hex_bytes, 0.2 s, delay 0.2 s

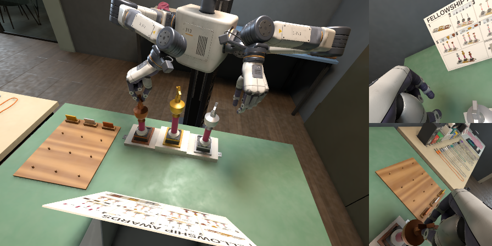R -113 401 524, 1 100 0, -99 1 -14, 0, tips 15 37 123, 17 55 125, 7 44 65, -9 41 58, -22 41 53. L 215 343 454, -8 100 1, -16 -3 99, 11, tips 15 -29 125, 16 -65 125, 7 -43 74, -10 -40 66, -21 -39 60. Base. Camera 1417, 8 69 72, 99 -12 0

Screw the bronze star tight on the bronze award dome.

80780374880D7F7777F6F7FE7CC8047F8833804800800800800800800800800800800800800800800800E40800800800800800800800800800800800800800800800800800800
